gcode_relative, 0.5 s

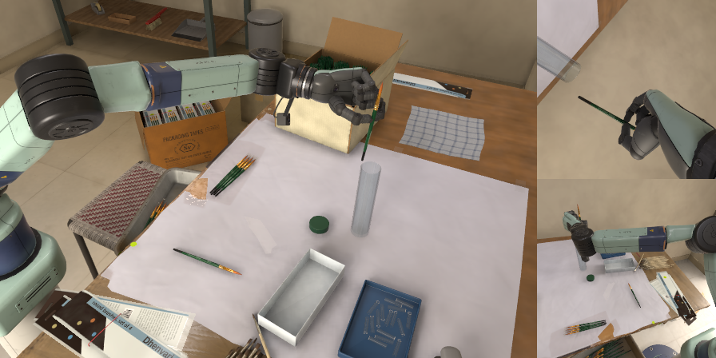R 397 -692 327, -54 -83 -10, 84 -55 -2, 0, tips 17 36 106, 20 53 108, 6 45 62, -10 42 56, -22 42 51. Camera -300 -812 781, 68 33 -66, 43 -90 -1

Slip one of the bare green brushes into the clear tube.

G91 G1 X14.5 Y-6.3 Z-7.5 A-2.6 B1.1 C-1.2 S0.0
